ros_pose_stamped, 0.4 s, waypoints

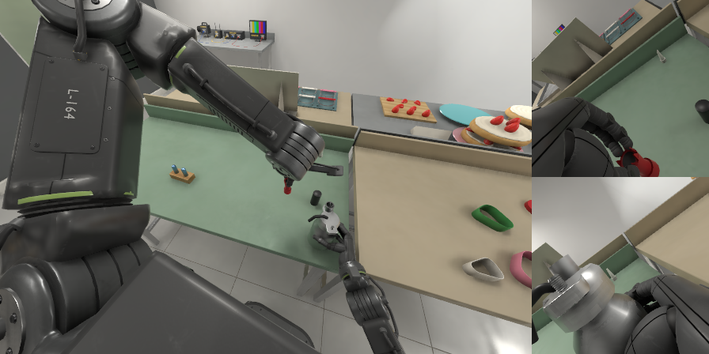R 420 -16 881, 34 92 -20, 94 -34 1, 66, tips 14 0 104, 19 78 105, 4 79 105, -10 79 102, -22 76 91. L 422 118 1047, 0 0 -100, -92 -40 0, 16, tips 13 -25 104, 20 -53 105, 5 -54 105, -9 -36 47, -18 -35 43. Base. Head 27 48. Camera 121 35 1399, 59 30 -75, 45 -89 0
right_pose: {position: {x: 0.4204, y: -0.0160, z: 0.8808}, orientation: {x: -0.633, y: -0.446, z: -0.520, w: 0.361}}
right_gripper: {position: 0.0659}
right_thumb: {thumb_x: 0.0138, thumb_y: -0.0001, thumb_z: 0.1044}
right_index: {index_x: 0.0186, index_y: 0.0781, index_z: 0.1054}
right_middle: {middle_x: 0.0045, middle_y: 0.0787, middle_z: 0.1053}
right_ring: {ring_x: -0.0099, ring_y: 0.0791, ring_z: 0.1022}
right_little: {little_x: -0.0222, little_y: 0.0763, little_z: 0.0912}
left_pose: {position: {x: 0.4219, y: 0.1181, z: 1.0473}, orientation: {x: -0.837, y: 0.547, z: 0.000, w: 0.003}}
left_gripper: {position: 0.0159}
left_thumb: {thumb_x: 0.0126, thumb_y: -0.0254, thumb_z: 0.1040}
left_index: {index_x: 0.0196, index_y: -0.0534, index_z: 0.1052}
left_middle: {middle_x: 0.0053, middle_y: -0.0543, middle_z: 0.1050}
left_ring: {ring_x: -0.0089, ring_y: -0.0358, ring_z: 0.0467}
left_little: {little_x: -0.0185, little_y: -0.0354, little_z: 0.0429}
base: {forward: 0.0000, left: 0.0000, turn_left: 0.000}
head: {pan: 0.464, tilt: 0.842}

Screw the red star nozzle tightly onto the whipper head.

right_pose: {position: {x: 0.4207, y: -0.0160, z: 0.8775}, orientation: {x: -0.636, y: -0.446, z: -0.517, w: 0.360}}
right_gripper: {position: 0.0522}
right_thumb: {thumb_x: 0.0136, thumb_y: 0.0509, thumb_z: 0.0914}
right_index: {index_x: 0.0167, index_y: 0.0511, index_z: 0.1035}
right_middle: {middle_x: 0.0034, middle_y: 0.0650, middle_z: 0.1042}
right_ring: {ring_x: -0.0102, ring_y: 0.0722, ring_z: 0.1023}
right_little: {little_x: -0.0227, little_y: 0.0753, little_z: 0.0911}
left_pose: {position: {x: 0.3974, y: -0.0021, z: 1.0436}, orientation: {x: -0.879, y: 0.477, z: 0.001, w: 0.000}}
left_gripper: {position: 0.0000}
left_thumb: {thumb_x: 0.0146, thumb_y: -0.0424, thumb_z: 0.0980}
left_index: {index_x: 0.0185, index_y: -0.0459, index_z: 0.1027}
left_middle: {middle_x: 0.0048, middle_y: -0.0458, middle_z: 0.1015}
left_ring: {ring_x: -0.0081, ring_y: -0.0352, ring_z: 0.0471}
left_little: {little_x: -0.0179, little_y: -0.0341, little_z: 0.0441}
base: {forward: 0.0002, left: -0.0005, turn_left: 0.000}
